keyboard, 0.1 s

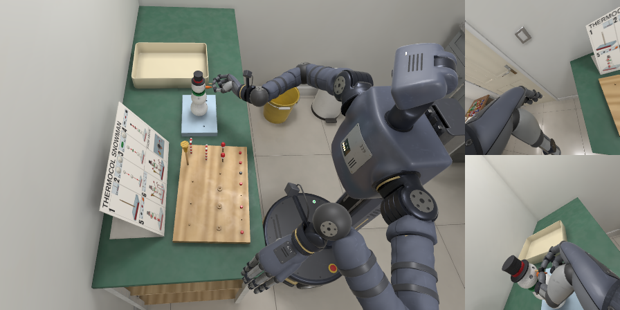R -21 882 912, -95 30 1, 4 10 99, 1, tips 17 34 106, 19 57 108, 7 44 65, -10 42 57, -22 41 52. L 139 740 170, 0 100 0, 88 0 48, 96, tips 15 12 123, 21 -106 124, 4 -106 125, -13 -107 122, -28 -104 102. Base. Camera 1090, 6 84 54, 100 -7 0

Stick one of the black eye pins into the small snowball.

R> a2 f2 w5 x1
